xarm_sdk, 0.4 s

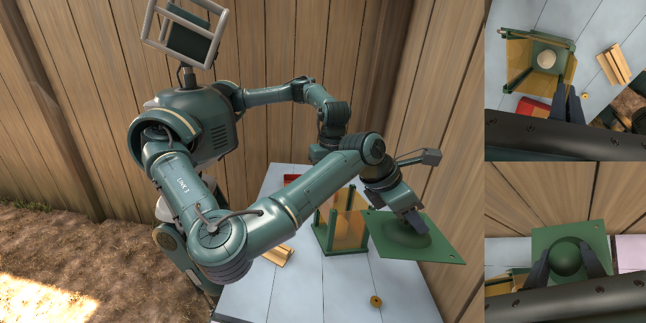R 608 -208 266, 61 12 -78, 19 -98 0, 45. L 448 -40 232, 1 0 -100, -94 -33 -1, 3. Base. Camera 385 -665 614, -27 85 -45, 96 27 -6
right.set_servo_cartesian([607.9, -208.3, 266.1, -179.6, -38.8, 10.9])
right.set_gripper_position(348)
left.set_servo_cartesian([448.4, -40.2, 231.9, -179.5, 0.0, -70.9])
left.set_gripper_position(20)
base.move(0.0, 0.0, 0.0)

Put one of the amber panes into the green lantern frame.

right.set_servo_cartesian([607.3, -208.3, 266.7, -179.6, -38.8, 10.9])
right.set_gripper_position(272)
left.set_servo_cartesian([448.6, -39.8, 168.3, -179.5, -0.3, -70.9])
left.set_gripper_position(0)
base.move(-0.1, 0.0, 0.0)
